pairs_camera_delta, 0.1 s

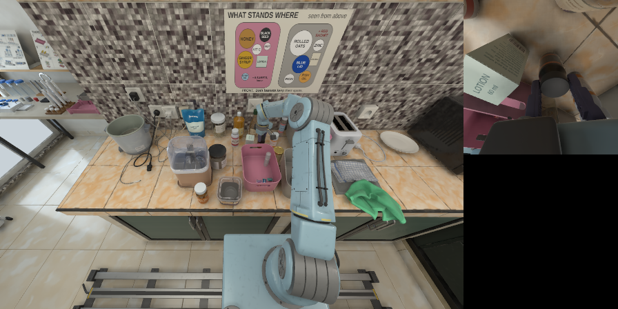R 166 -90 912, 0 66 75, 71 -53 46, 39. Base. Head 0 49. Camera 1557, 0 -66 -75

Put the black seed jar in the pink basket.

position x=+0 y=-7 z=-8 grip=-39
